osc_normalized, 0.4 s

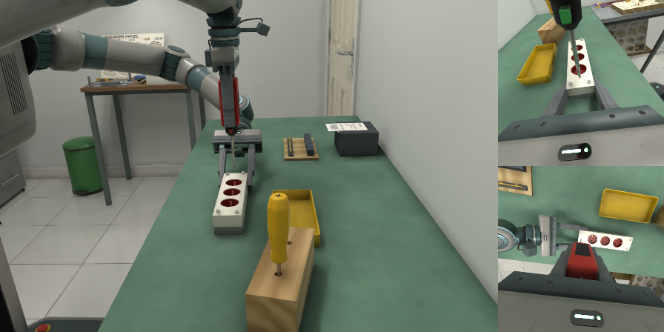R 594 105 188, 1 0 -100, 0 -100 0, 42. L 598 96 24, 0 -87 -50, -100 0 0, 58. Base. Camera 697 -825 443, -7 93 -37, 100 5 -4

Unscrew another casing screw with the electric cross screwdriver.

[-0.053, -0.004, -0.020, 0.000, 0.000, 0.000, 0.51, 0.000, 0.000, 0.000, 0.000, 0.000, 0.000, 0.25, 0.000, 0.000, 0.000]
